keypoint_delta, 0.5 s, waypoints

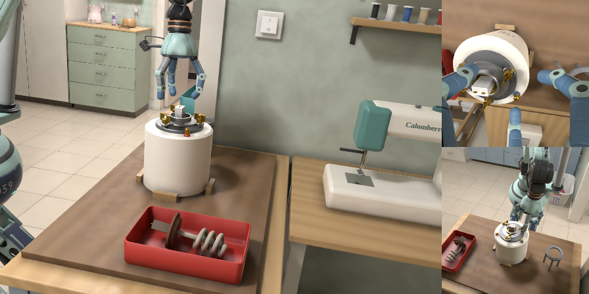R -87 247 1017, 4 99 -12, 59 7 81, 82, tips 0 -63 147, 37 21 147, -36 21 147. Base. Camera 494, 3 36 93, 100 -10 0

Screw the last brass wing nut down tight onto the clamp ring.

R492500495521499514485499470t500500500i480489500m520489500 B500500500
